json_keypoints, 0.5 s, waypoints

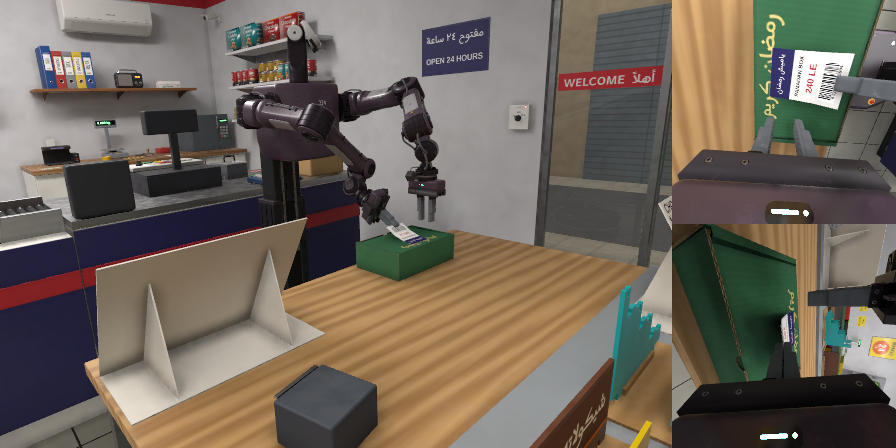R 501 6 119, 87 -2 -50, 50 -1 87, 0. L 581 67 145, 0 1 -100, -100 2 0, 28. Base. Camera 1405 -1053 493, -72 64 -25, 67 74 -5
{"right": {"points": [397.1, 8.1, 178.5, 496.1, 6.1, 109.9, 506.1, 5.8, 127.3]}, "left": {"points": [581.8, 65.9, 265.0, 557.4, 67.1, 145.1, 605.4, 66.1, 144.9]}, "base": [0.0, 0.0, 0.000]}

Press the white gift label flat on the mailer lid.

{"right": {"points": [394.0, 7.0, 165.0, 488.4, 5.0, 88.7, 506.6, 4.6, 119.9]}, "left": {"points": [566.8, 2.6, 212.6, 542.7, 3.6, 92.6, 590.6, 2.6, 92.5]}, "base": [0.2, 0.1, 0.000]}
